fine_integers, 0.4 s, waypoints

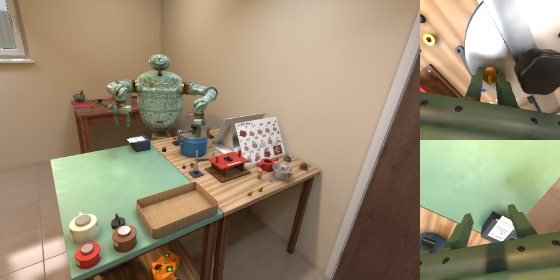R 658 -219 252, 0 0 -100, -35 -94 0, 62. L 612 272 164, 0 1 -100, -94 33 0, 22. Base. Camera 2146 56 782, -90 18 -39, 17 98 6
65779,-21866,25197,-30861,5649,48,6214,61231,27216,16411,-18134,25615,104,2234,0,0,0

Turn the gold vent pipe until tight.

65781,-21860,25153,-30862,5647,50,6214,61200,27244,16246,-5520,30908,113,0,-2,-3,0
